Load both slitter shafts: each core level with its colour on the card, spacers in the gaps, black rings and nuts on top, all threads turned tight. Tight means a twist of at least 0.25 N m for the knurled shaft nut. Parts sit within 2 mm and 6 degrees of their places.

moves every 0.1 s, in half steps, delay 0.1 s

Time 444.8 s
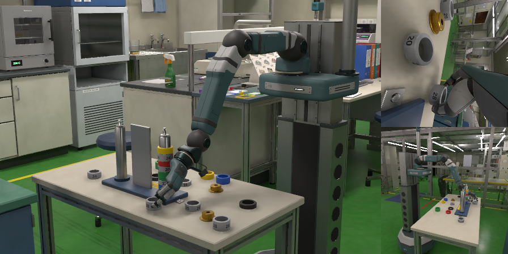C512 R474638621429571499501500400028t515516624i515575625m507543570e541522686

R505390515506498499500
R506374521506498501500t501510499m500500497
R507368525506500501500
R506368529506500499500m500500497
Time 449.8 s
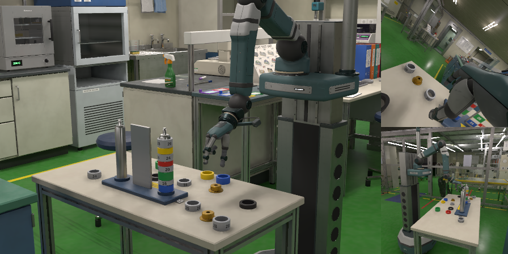C512 R523619641491594466428470437047t515505625i515588625m507543574e553493688

R557556491464532452500
R558554493468530451500
R554552493471528455500
R544542493477522464500
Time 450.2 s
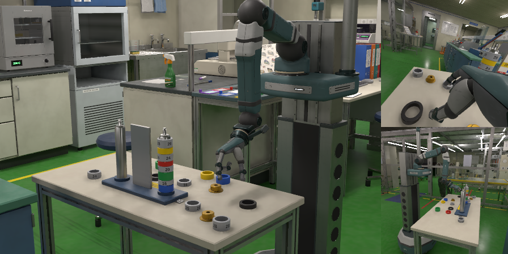C512 R536630638512581442408487463047t515505625i515588625m507543574e554507680

R531530494482516473500
R518516498491510484500
hold
R502502500
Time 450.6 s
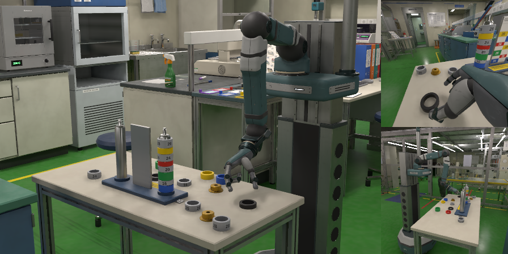C512 R542635637519571432404500473047t515505625i515588625m507543574e556512678

R500502500498500500500
R500500500
R500498500500500500500
hold
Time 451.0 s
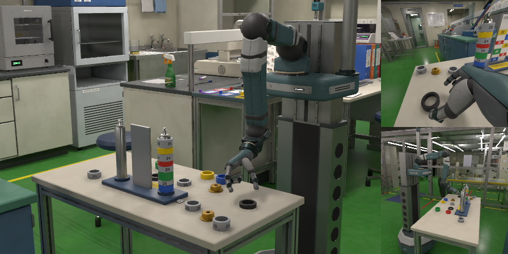C512 R542636637519571432404500473047t515505625i515588625m507543574e556513677

R501502496t500504500i500494500
R504520481500496500500
R509536466500494500500t500504500i500494500
R513540463500494500500t500504500i500494500
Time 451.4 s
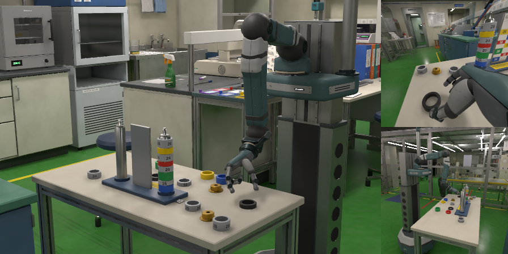C512 R543638634520571432404500471041t515508625i515583625m507543574e557517676

R512532467500494500500i500495500
R506520480t500503500i500495500
R502510491t500504500i500501500
hold
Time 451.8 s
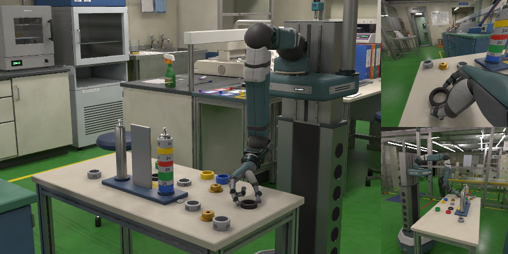C512 R545644628523571433405500468035t515511625i515577625m507543574e559521674

Rt500504500
R500500500t500504500
Rt500504500
Rt500501500i500498500
R500498500t501505500i501493500m500500499
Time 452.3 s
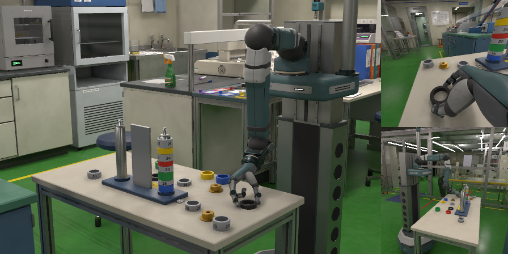C512 R545645628523571433405500468032t515515625i515580625m507543574e559522674

R500488500t501508499i501489499m500500497
R498474500t501509499
R485452505500502502500t501511498i501490499m500500497
R470432512500506502500m500500497
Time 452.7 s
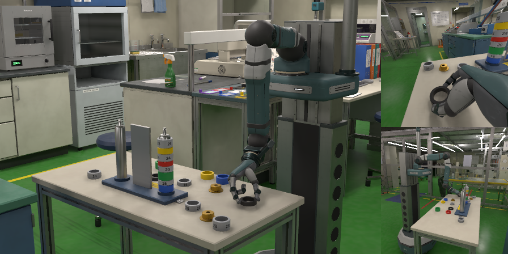C512 R544639629522571433405500469030t515516625i515578625m507544571e558516675

R451416518500510502500m500500497
R435406521501512504500t500510499m500500497
R427402523501514504500
R425402523501514504500m500500497
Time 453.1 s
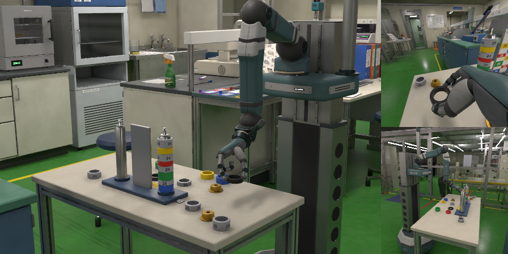C512 R530619633515571432403498477030t515516624i515578625m507544567e555497685

R423404523501514504500
R423406525501514504500m500500497
R422408526503514504500
R418410527503514504500
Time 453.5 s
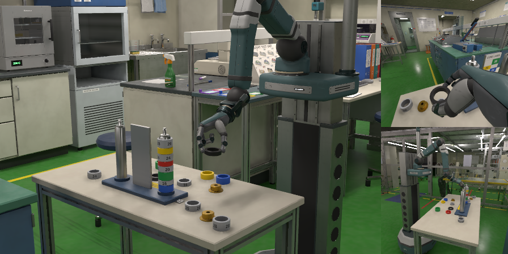C512 R514599638506572431401495487030t515516624i515578625m507544564e555480698

R412414530500516502500t501510499m500501499
R407422533500518500500
R401448536497522496500
R401472538497522495500
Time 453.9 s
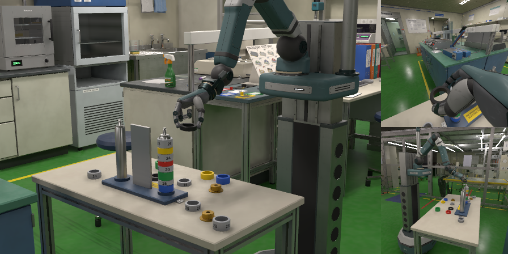C512 R494583645497572431400496501031t515516624i515578625m507545563e555471710

R419494532497520495500
R440504526497514495500
R465506517497508496500
R485502509
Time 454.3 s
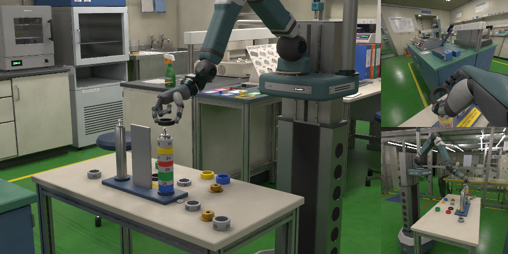C512 R481583650492571430401500512031t515516624i515578625m507545563e550472713

R495500503500502500500
hold
hold
hold
R502510502
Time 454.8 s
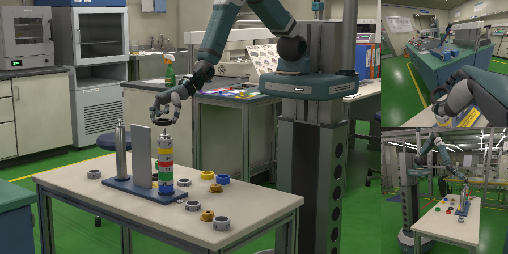C512 R480583650492571430401500512031t515516624i515578625m507545563e550473713

R502520502
R502530502
R502536500
R502538500
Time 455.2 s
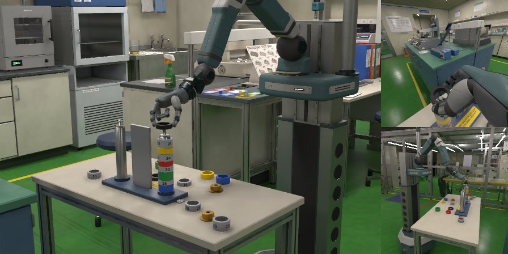C512 R480588650492571430401500512031t515516624i515578625m507545563e547476711

R502532500
R500522500
R500512502
R500504502
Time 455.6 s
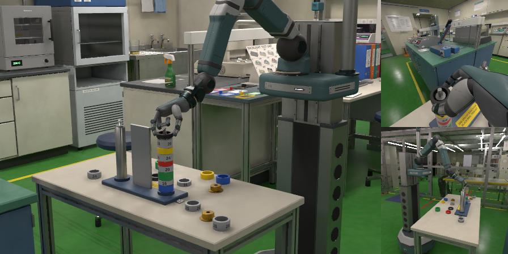C512 R481594650492571430401500512031t515516624i515578625m507545563e545480709

hold
R500500500
hold
R500500500500500500500t501508499i500492499
R500502500t500503500i500497500
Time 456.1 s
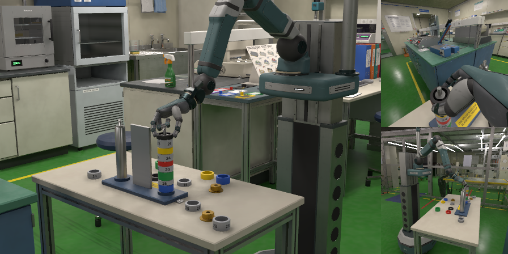C512 R481594650492571430401500512031t515516624i515578625m507545563e545480709

Rt500499500i500501500
Rt500497500i500503500
R500500502t500495500i500505500
R502494510t500491500i500509500m500499505
R502484522500502502500t500493500i500506500m500498507
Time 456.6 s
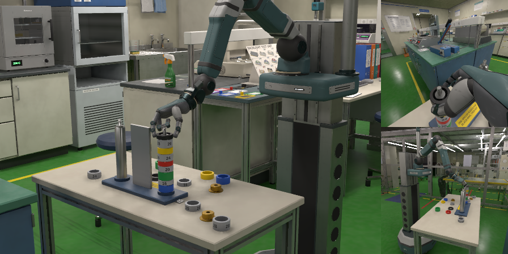C512 R481594651492571430401500512037t515512624i515583625m507545563e545480709

R509470545501504504500t500496500i500502500m500498507
R515460564503506505500m500500506
R511466575504506509500m500501505
R497486578506506511500
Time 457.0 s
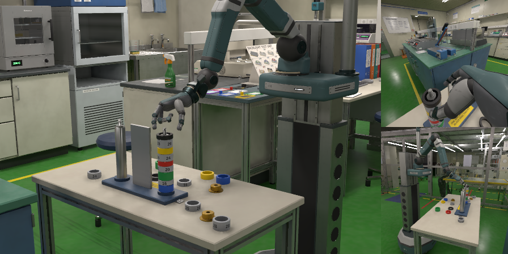C512 R483588661487571431401497515044t515506624i515587625m507543572e548472716

R466518576505512507500
R436544576503518504500
R419562573500522500500
R410568573498522498500
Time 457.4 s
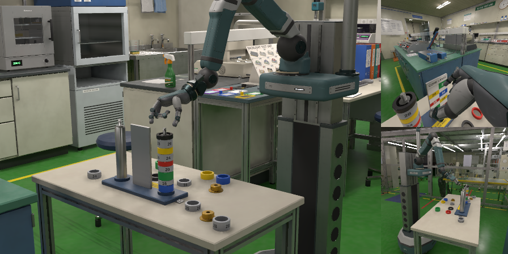C512 R473593678477572435404492525044t515506625i515587625m507544574e539478721

R408570571497522496500
R406570570497522496500
R403570568497520496500
R401570566498520498500
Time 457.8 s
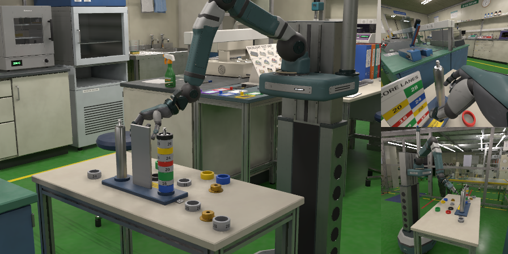C512 R454608692469572438408495540044t515506625i515587625m507544574e526494726

R400572563497518496500
R400572563497518496500
R402568560498516498500
R407564555498514498500
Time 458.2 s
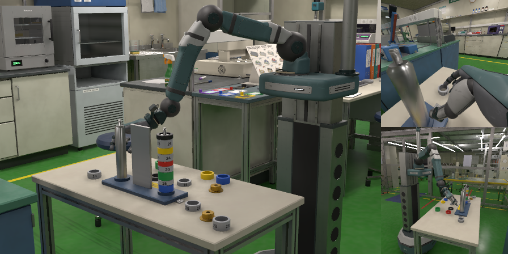C512 R432623704463571440414498551044t515506625i515587625m507544574e517513732

R425552545498510498500
R446538535498508498500
R469520520
R486508511500502500500
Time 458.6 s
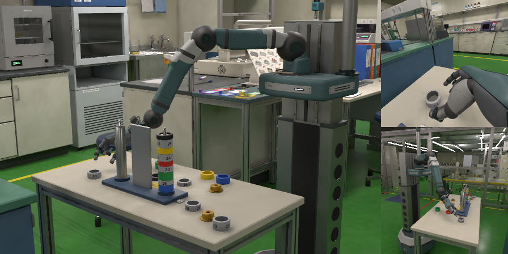C512 R418633712460571442418501557044t515506625i515587625m507544574e514527736

hold
hold
hold
R491518485500498500500t500504500i500495500
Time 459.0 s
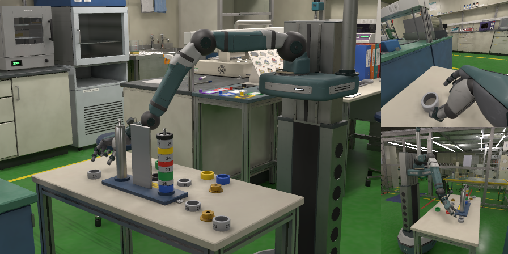C512 R417634713460571442418500557044t515506625i515587625m507544574e514528736

R480536469500496500500
R477542466500496500500t500504500i500495500
R480534473500496500500t500504500i500495500
R489520484i500495500
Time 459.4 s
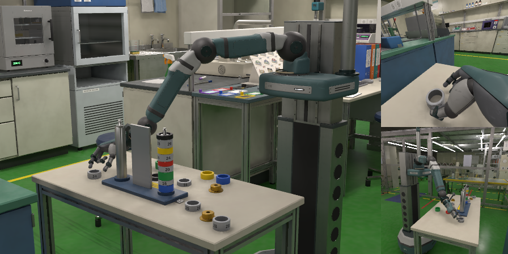C512 R413641707461571441417501555038t515510625i515581625m507544574e515539734

R495510493t500503500i500495500
Rt500503500i500495500
Rt500504500i500495500
Rt500504500i500495500
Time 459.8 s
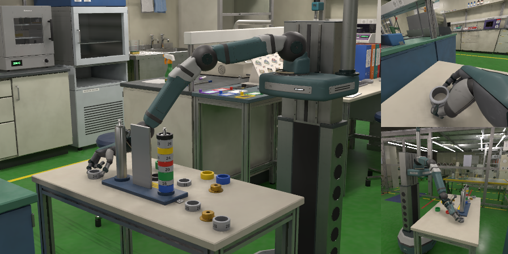C512 R412643706462571441416500555031t515514625i515575626m507544574e515542733

Rt500502500i500498500
Rt501506499i501494499m500500498
R500496500t501510499i501490498m500500497
R500486500m500500497
R502470498t501511499i501489498m500500497
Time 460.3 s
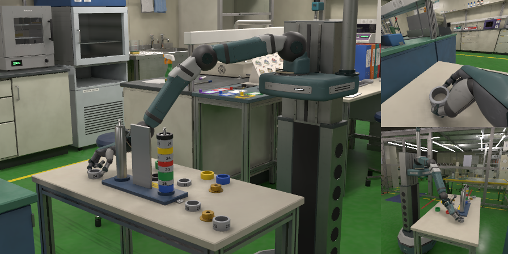C512 R412641706462571441416500555029t515515624i515573625m507544571e515541733

R507442495m500500497
R514412489498500498500m500500497
R526390485
R533376479497498496500m500500497
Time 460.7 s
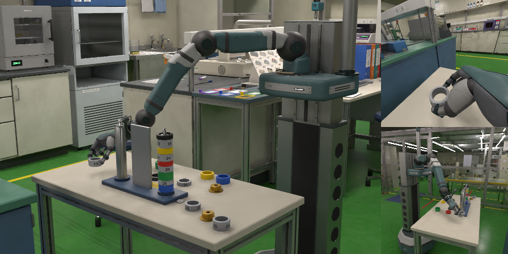C512 R415625704462570440416502555029t515515624i515573625m507544568e515522732

R534370477497498496500
R536370475495498495500m500500497
R539372470
R544376467497494496500m500501498
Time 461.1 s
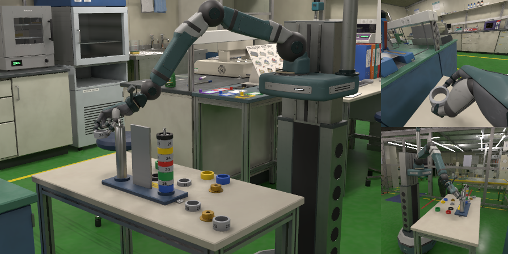C512 R424594698465569437415505553029t515515624i515573625m507544565e524495731

R553396461502492500500
R562422455502488502500
R560460453505486505500
R553494459507486505500
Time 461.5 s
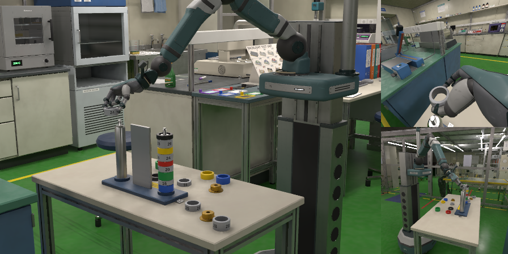C512 R435580691468570436412503547029t515515624i515573625m507545564e535480730

R533506473505490503500
R515506485
R505502493
hold
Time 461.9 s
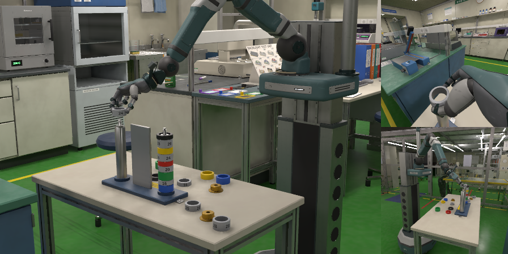C512 R440581687470571436410500543029t515515624i515573625m507545564e536479728

hold
hold
R500512500
R500526500
R500544500
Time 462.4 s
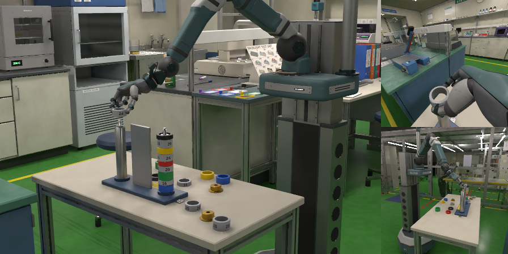C512 R440583687470571436410501543029t515515624i515573625m507545564e535480728

R498556498
R500568500
R500576500
R500588500
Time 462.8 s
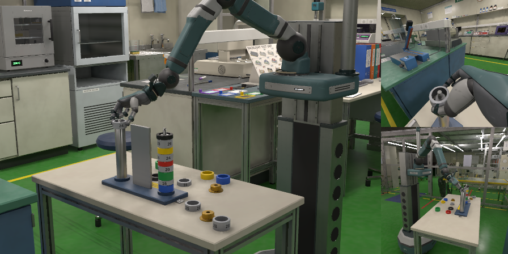C512 R440596687470571436410501543029t515515624i515573625m507545564e529490726

R500596500
R500600500
R500600502
R500596502
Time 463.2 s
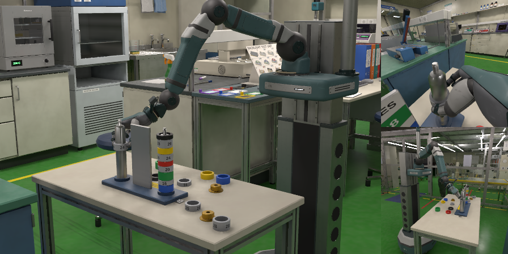C512 R440617687470571436410501543029t515515624i515573625m507545564e521507723

R500588500
R500568500
R500546502
R500528502
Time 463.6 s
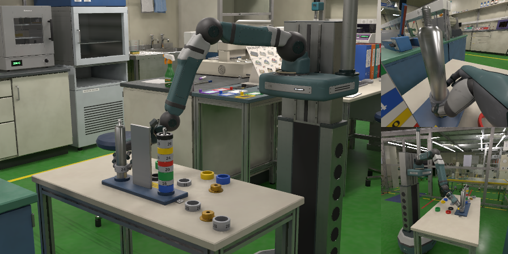C512 R440634687470571436410501543029t515515624i515573625m507545564e518520722

R500516500
hold
hold
hold
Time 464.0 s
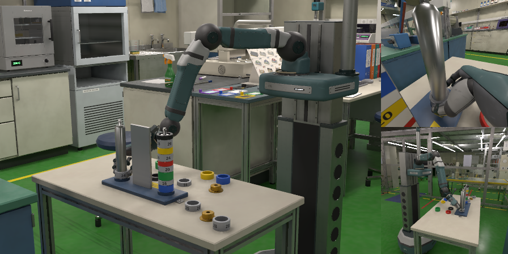C512 R440637687470571436410500543029t515515624i515573625m507545564e518522722

R500502500t500508499i501492499m500500499
R500502502t500503500i500497500
R504496507t500499500i500501500m500500501
R507488517500502500500t500497500i500503500m500500501
R518476537500506500500t500495500i500505500
